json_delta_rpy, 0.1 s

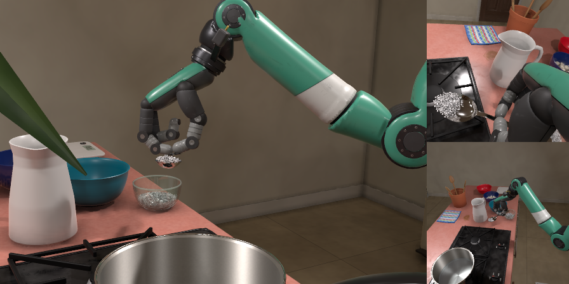R 576 -316 157, 5 27 -96, 78 -62 -14, 0, tips 24 46 133, 28 65 135, 9 54 88. Camera 1001 580 425, -48 -85 -24, -87 49 2

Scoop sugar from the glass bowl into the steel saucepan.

{"arm": {"position": {"x": 9.5, "y": 20.8, "z": 4.1}, "rotation": {"roll": -0.2, "pitch": 0.1, "yaw": 1.7}}}
